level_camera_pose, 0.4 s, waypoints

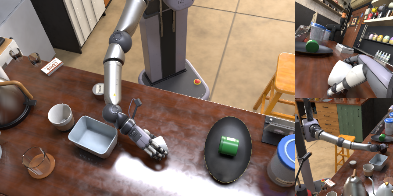R -32 981 464, 64 77 -3, 37 -34 -86, 81, tips 13 -8 104, 18 87 105, 3 87 105, -10 87 102. Camera 1024, -6 82 56, 100 7 0
R492745366564577497537466414081t500500500i500500500m500500500r500500500

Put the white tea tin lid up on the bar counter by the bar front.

R492746366564577497538465414064t500513500i500488500m500488500r500488500
